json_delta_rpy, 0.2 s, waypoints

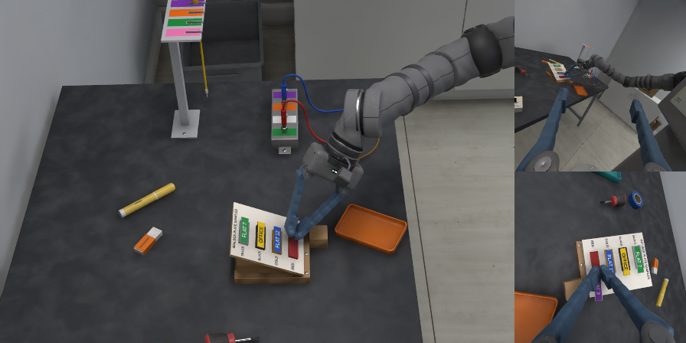R 705 -147 58, 55 30 -78, 83 -13 54, 0. L 359 234 267, 32 -94 -11, -89 -34 32, 124. Camera 844 865 1242, -5 -70 -71, -99 13 -5

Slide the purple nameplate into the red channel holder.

{"right": {"position": {"x": -0.2, "y": 0.9, "z": -3.6}, "rotation": {"roll": 0.0, "pitch": -0.1, "yaw": 0.0}}, "left": {"position": {"x": -0.1, "y": 0.0, "z": 0.0}}}
